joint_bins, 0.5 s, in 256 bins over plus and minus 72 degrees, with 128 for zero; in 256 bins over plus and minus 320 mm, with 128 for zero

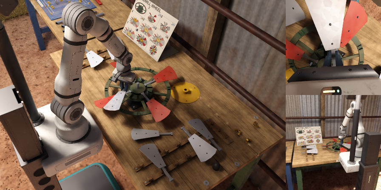R joints -16 14 137 2 29 -21, 394 97 126, 0 2 -100, -57 82 1, 11. Torso joints 564. Base. Camera -102 -830 1202, 38 57 -73, 84 -53 2

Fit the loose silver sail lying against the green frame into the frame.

136 136 129 127 118 126 1 128 128 128 128
